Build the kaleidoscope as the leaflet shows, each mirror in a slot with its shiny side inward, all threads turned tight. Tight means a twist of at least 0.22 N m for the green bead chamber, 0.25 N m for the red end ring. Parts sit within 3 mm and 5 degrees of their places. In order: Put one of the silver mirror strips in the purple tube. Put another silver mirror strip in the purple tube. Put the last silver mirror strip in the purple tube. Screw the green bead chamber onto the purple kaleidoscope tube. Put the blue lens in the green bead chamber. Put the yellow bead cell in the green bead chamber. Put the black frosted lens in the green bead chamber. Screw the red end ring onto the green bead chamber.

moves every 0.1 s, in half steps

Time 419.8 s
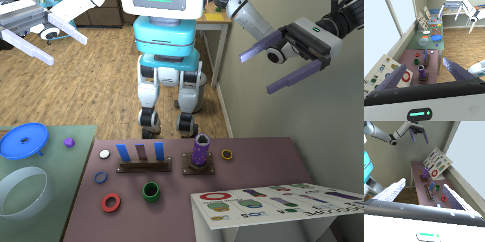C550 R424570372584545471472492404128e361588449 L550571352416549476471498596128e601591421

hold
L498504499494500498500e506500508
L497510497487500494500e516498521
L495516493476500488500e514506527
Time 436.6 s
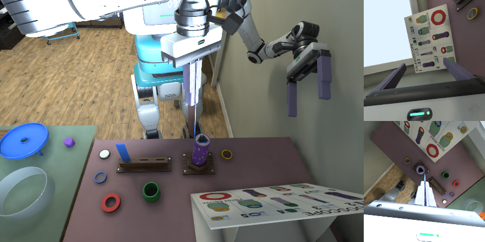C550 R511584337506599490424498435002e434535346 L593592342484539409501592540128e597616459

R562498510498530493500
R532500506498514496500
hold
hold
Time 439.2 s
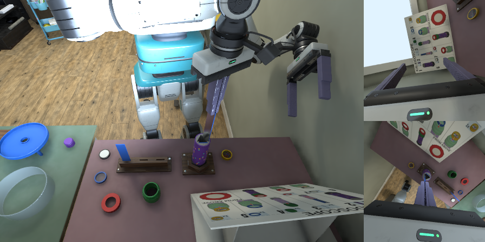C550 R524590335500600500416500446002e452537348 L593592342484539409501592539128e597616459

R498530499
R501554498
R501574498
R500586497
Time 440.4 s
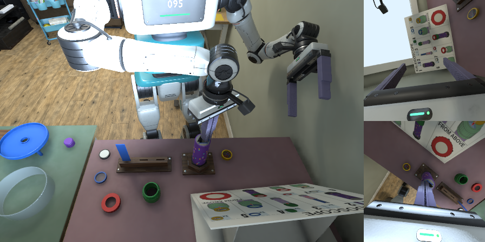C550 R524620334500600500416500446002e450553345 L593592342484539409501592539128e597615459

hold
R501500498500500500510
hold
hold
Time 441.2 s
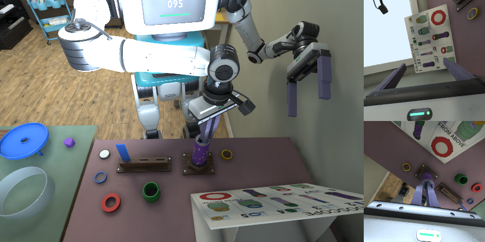C550 R524621334500600500416500446012e450553345 L593592342484539409501592539128e597616459

hold
hold
R490488499497496497500
R476478498491488495503
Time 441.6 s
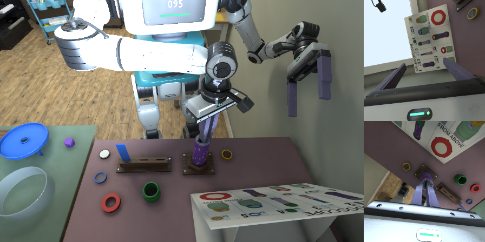C550 R523619334502600498417500444012e449552345 L593592342484539409501592539128e597616459

R450468492484476491500
R425462487476464491507
R401464487475454492500
R387474488477446496504e357482518
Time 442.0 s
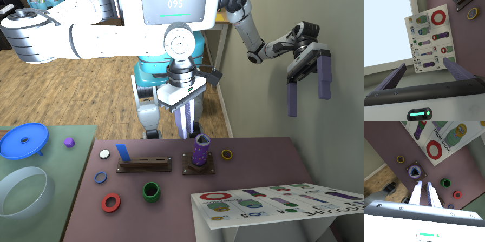C550 R505611331511598482438493422023e426548344 L593592342484539409501592539128e597616459

R380484491485444503500
R376494492492446509503
R375508494501446517500
R375522497512446523500
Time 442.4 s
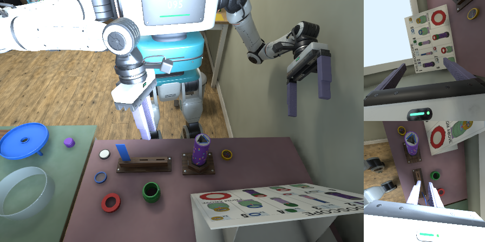C550 R481610330513597481470486406026e398548352 L593592342484539409501592539128e598616459

R385536500520450522500
R399548502524458521500
R428554502518470515500
R455554501511484509500e488510508
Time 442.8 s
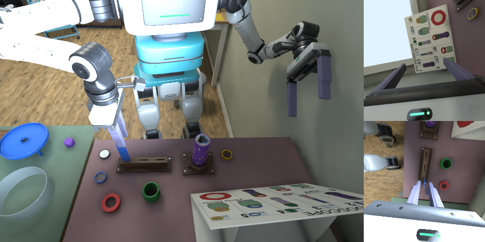C550 R459621330502600499504499400026e388552358 L593592342484539409501592539128e598616459

R477542502505494507500e496508502
R494524500e501506498
R501510498
R501502498500500500500
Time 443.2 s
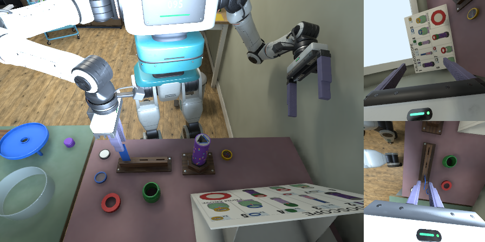C550 R457626330500600500506500400026e388553358 L593593342484539409501592540128e598616459

R500500500
hold
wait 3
R497500500500500500490
R496500502500500500474
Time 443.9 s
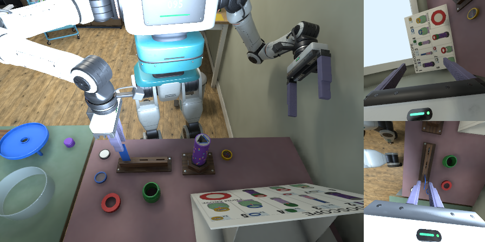C550 R457626330500600500506500400024e388553358 L593592342484539409501592539128e598616459

hold
hold
hold
hold
hold
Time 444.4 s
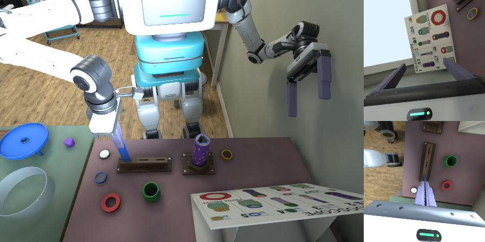C550 R456626330500600500506500400002e387553358 L593592342484539409501592539128e598616459

R500474500
R501444498
R506412500500506500500
R512396502499514502500
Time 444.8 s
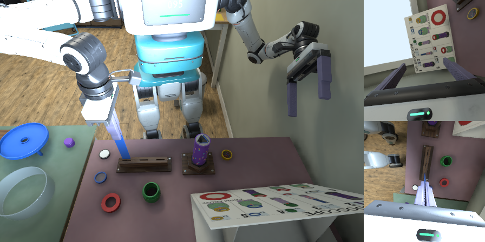C550 R457612330500600500503500400002e387550358 L593592342484539409501592539128e598616459

R529408503499530502500
R545430506497548500500
R556448508496560502500e549462476
R560458506496564502500e553460477
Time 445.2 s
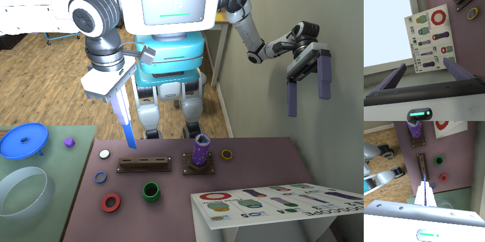C550 R467597331498600498465497406002e395541354 L593592342484539409501592539128e597616459

R565464507496564499500
R566466508494566498500
R566468508494566498500
R566472508494564498500
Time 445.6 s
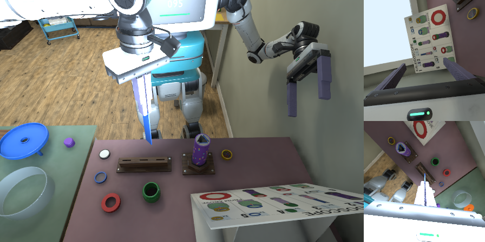C550 R482590333497600495425494434002e409534350 L593592342484539409501592540128e597615460

R569476508494564498500
R570478510494566498500
R570480510493566496500
R570484510493564496500
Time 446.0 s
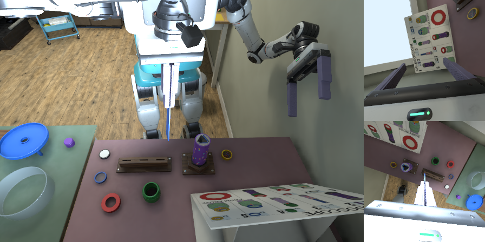C550 R497585336495600492402494479002e424528349 L593592342484539409501592540128e597615460

R572488508494564495500
R573492509492564494500e572474511
R576496509491564495500
R578500510491560495500
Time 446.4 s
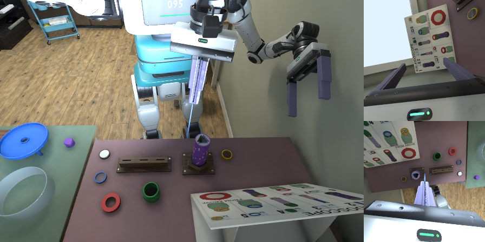C550 R512583337494599489402496522002e441523351 L593592342484539409501592540128e597616459

R569502508494546495500
R553504508495530496500
R530504504497516497500
hold
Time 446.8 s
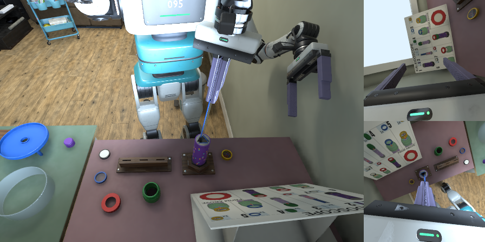C550 R524584339493599487411500546002e453522354 L593592342484539409501592539128e598616459

hold
hold
hold
hold
hold
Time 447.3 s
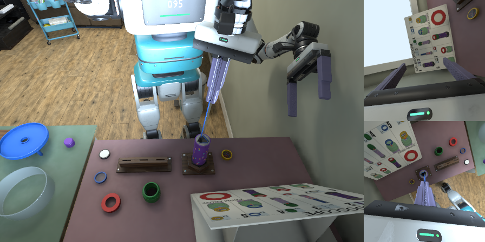C550 R523584339494599487411500546002e453522354 L593592342484539409501592539128e598616459

R491510492
R484518484
R488520487
R495516496
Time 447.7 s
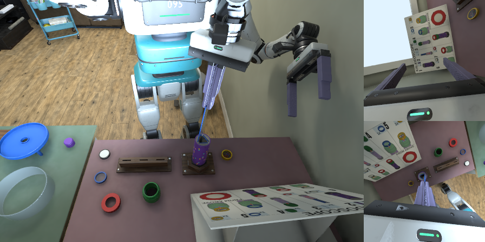C550 R521588337494599488411500546002e451523352 L593592342484539409501592540128e597616459

R497508503
R496502505
R498498509
R504498511503500500500
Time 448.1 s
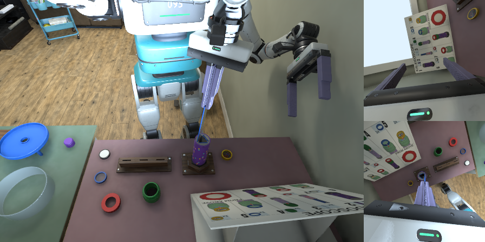C550 R521588338494599487411500546002e450523352 L593592342484539409501592539128e597616459

R502500501508500496500
R493502489514500493500
R490502481518500491500
R490504481515500492500
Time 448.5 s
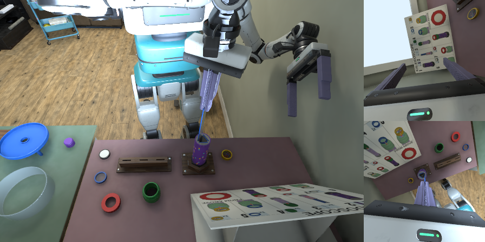C550 R520588336498600496411500546002e447526350 L593592342484539409501592539128e597616459

R495506488
R500508494501500498500
hold
hold
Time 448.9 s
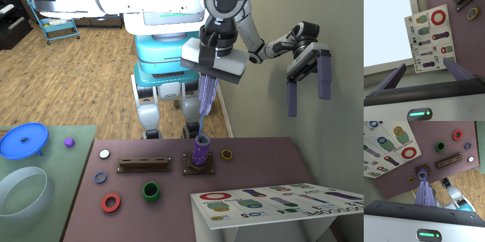C550 R519590335500600500411500546002e446528349 L593592342484539409501592539128e598616459

hold
R500514500
R500530500
R498554499
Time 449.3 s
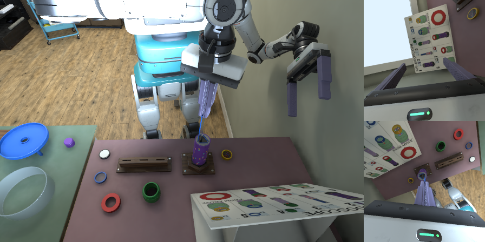C550 R519594335500600500411500546002e445529349 L593592342484539409501592539128e598616459

R500574497
R501586498
R500586497500500500500
R498576499
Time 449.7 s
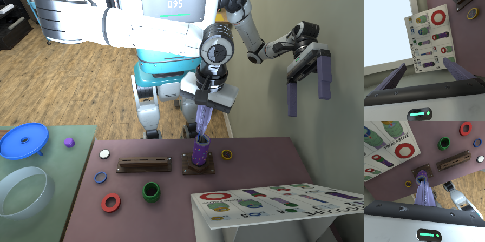C550 R519613334500600500411500546002e445538346 L593592342484539409501592540128e598616459

R500560500
R500538500
R500520500
R500508500
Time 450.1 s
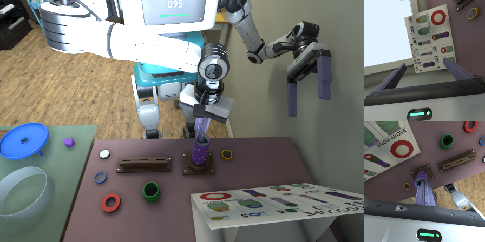C550 R519620334500600500411500546002e446543345 L593592342484539409501592539128e598616459

hold
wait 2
R500500500500500500510
hold
hold
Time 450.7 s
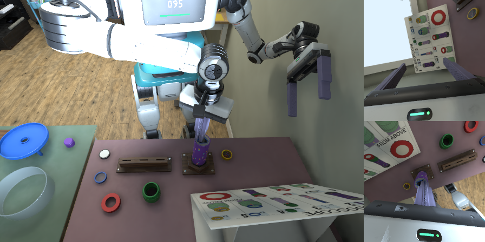C550 R519620334500600500411500546002e446543345 L593592342484539409501592539128e598616459

hold
hold
hold
hold
hold
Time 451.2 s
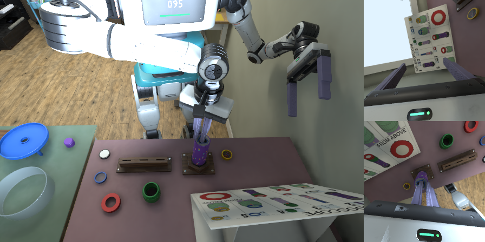C550 R519620334500600500411500546012e446543345 L593592342484539409501592539128e597616459

R492480494500488500500
R482464485500472500510
R468466473500456500500
R456480465500442500524
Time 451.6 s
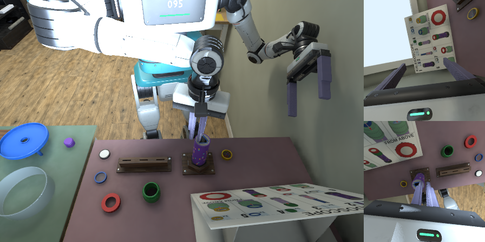C550 R514614330500600500402500522012e442541345 L593592342484539409501592539128e597616459

R450496460500436500500
R447512461500434500539
R451526462500434500500
R453532463500434500515
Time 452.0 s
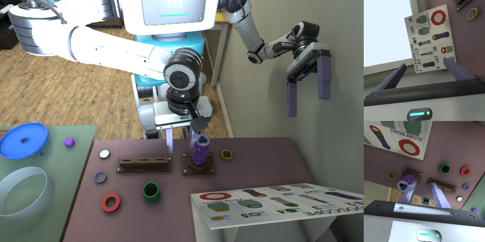C550 R503618321501600500404501472061e432544344 L593592342484539409501592539128e597616459

R454536464499436502500
R457540467499436502512
R459544468500434500500
R460546469500434500504
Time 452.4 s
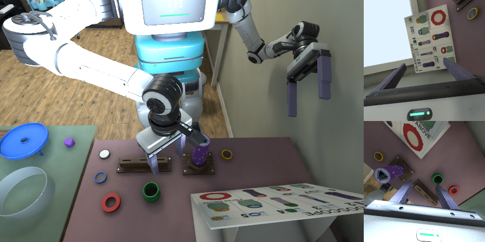C550 R494627314500600500429500429082e426549344 L593592342484539409501592539128e597616459

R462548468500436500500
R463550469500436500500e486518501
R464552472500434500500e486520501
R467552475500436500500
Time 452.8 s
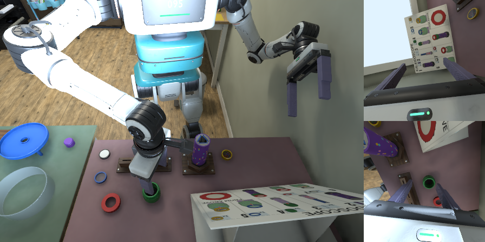C550 R487636308500600501466501406082e422555344 L593592342484539409501592539128e597616459

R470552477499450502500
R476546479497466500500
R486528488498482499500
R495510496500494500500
